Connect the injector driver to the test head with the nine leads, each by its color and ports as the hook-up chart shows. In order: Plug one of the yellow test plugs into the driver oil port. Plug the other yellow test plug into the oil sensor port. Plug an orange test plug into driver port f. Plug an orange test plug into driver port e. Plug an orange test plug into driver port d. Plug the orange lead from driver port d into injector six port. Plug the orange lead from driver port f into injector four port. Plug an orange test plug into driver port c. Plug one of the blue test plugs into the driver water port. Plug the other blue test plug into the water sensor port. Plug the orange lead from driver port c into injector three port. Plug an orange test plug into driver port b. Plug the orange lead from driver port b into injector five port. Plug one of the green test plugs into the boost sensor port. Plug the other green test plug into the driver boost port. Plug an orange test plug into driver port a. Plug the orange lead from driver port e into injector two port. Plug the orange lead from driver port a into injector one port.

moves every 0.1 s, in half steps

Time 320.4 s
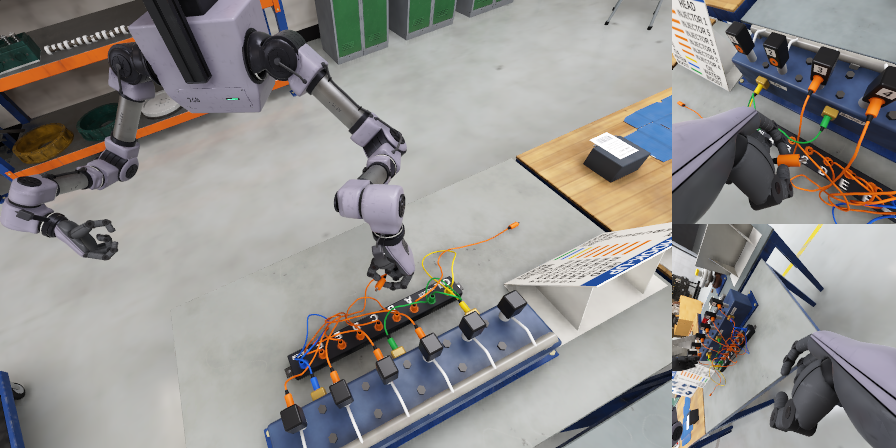C552 R332655373593518533511570430012t516527608i523565609m505543574r489540566l473538559e295659452 L504672336448584483415448507002t513466608i522444610m505455563r488457556l472460551e513648424

L596490491500416494500t503489495i499511493
L597492493498416494500t503487494i499512492
L596496491494416496500t504485493i499514491
L590502487492420497500
L581514480491430499500i499514491
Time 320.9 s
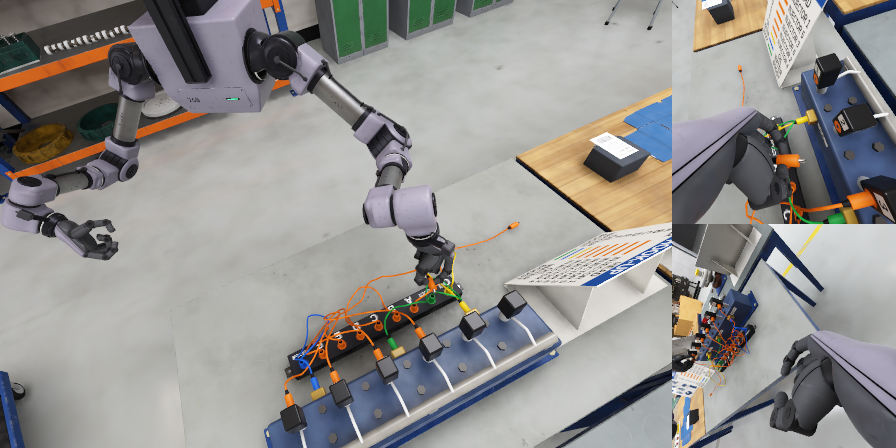C552 R332655373593518533511570430012t516527608i523565609m505543574r489540566l473538559e295659452 L531671332477583450431450448001t512466608i522444609m505455563r488457556l472460551e516643422

L567528473491446499500
L544534469495470498500
L517534474499492498500
L501524482
L499512492
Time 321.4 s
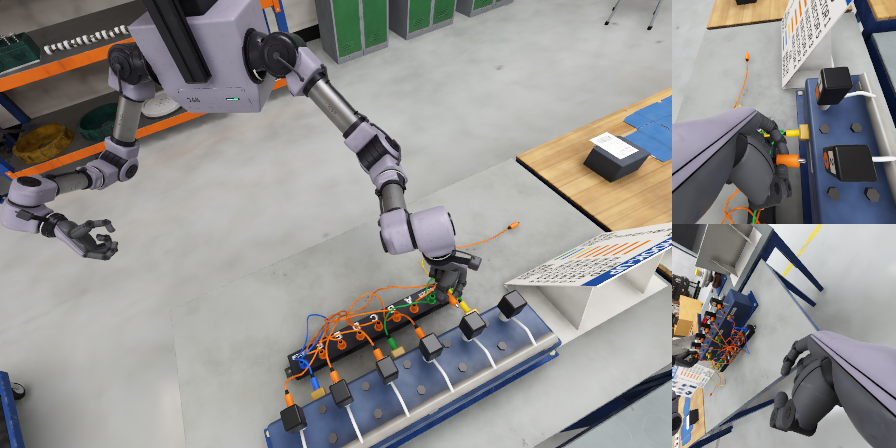C552 R332655373593518533511570430012t516527608i523565609m505543574r489540566l473538559e295659452 L539678325486582444442448438001t512466608i522444609m505455563r488457556l472460551e508645414

L500504496499502498500t504488495i499512493
Lt504492497i499508496
Lt504494498i500507497
hold
hold
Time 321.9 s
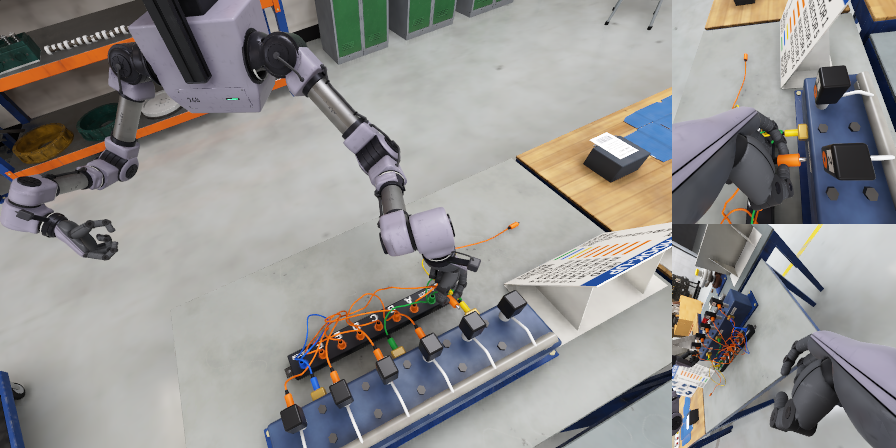C552 R332655373593518533511570430012t516527608i523565609m505543574r489540566l473538559e295659452 L539679325487582444441448438002t513467608i522444610m505455563r488457556l472460551e508645413

Lt502493497
Li500507496
L499500503t502494497
Lt502494498
hold
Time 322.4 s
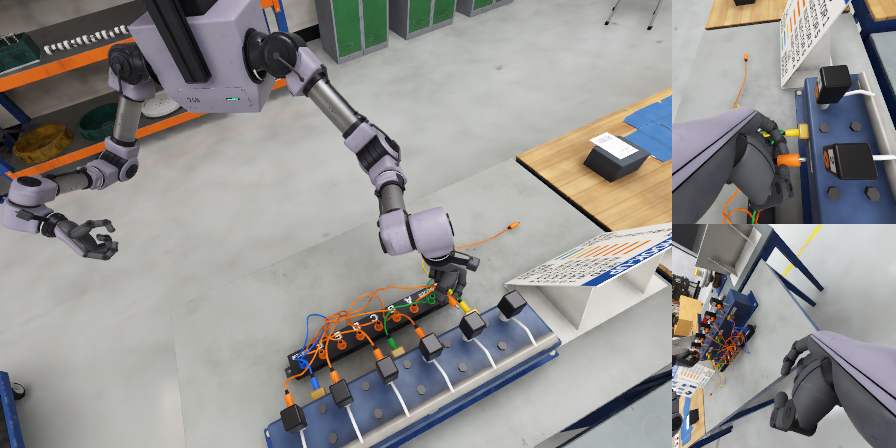C552 R332655373593518533511570430012t516527608i523565609m505543574r489540566l473538559e295659452 L539679326487582444441448438002t513467608i522444610m505455563r488457556l472460551e508645414

hold
hold
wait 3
L504502490505502502500
L508504482508502503500
L508502477510502504500
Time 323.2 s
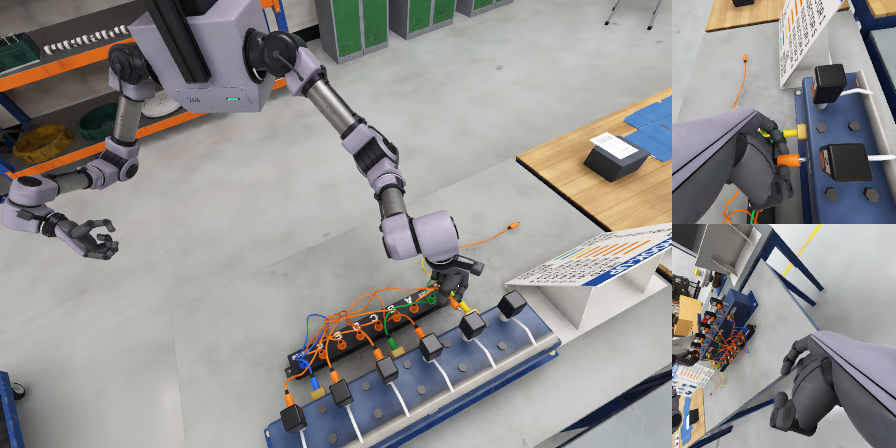C552 R332655373593518533511570430012t516527608i523565609m505543574r489540566l473538559e295659452 L540679324485583447441449437002t513467608i522444610m505455563r488457556l472460551e505644409

L509502479510502504500t502493497
L506502483t502492497
L504500488503500501500i499508496
L503498492502496499500t502489496i499510494
L505494491504492500500
